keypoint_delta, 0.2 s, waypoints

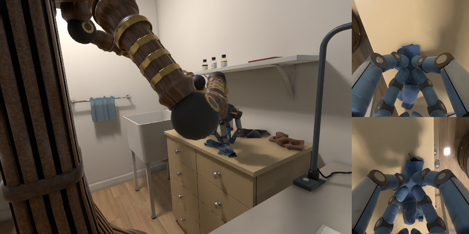R 226 275 795, 17 98 6, -90 13 41, 13, tips 0 -16 178, 18 0 178, 0 16 178, -18 0 178. L 164 276 959, 17 98 6, 40 -13 91, 14, tips 0 17 179, 17 0 178, 0 -17 179, -18 0 179. Base. Camera 494, -1 18 98, 100 7 0

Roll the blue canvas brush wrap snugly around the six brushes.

R507493502495502496487501500t500499500i499500500m501501500r501500500 L505493502491502493494500501t500499500i500500500m500500500r501500500
